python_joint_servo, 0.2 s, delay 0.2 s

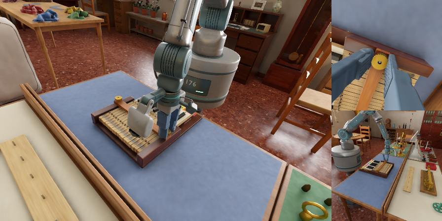R joints 1 44 110 0 25 104, 543 -5 800, 0 0 -100, 97 -25 0, 25. Torso joints 183. Base. Camera 920 119 1196, -76 -25 -60, -39 92 10
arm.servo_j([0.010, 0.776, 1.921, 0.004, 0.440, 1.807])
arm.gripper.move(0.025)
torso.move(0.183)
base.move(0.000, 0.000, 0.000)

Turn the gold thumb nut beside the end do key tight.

arm.servo_j([0.026, 0.767, 1.944, 0.001, 0.425, 2.718])
arm.gripper.move(0.000)
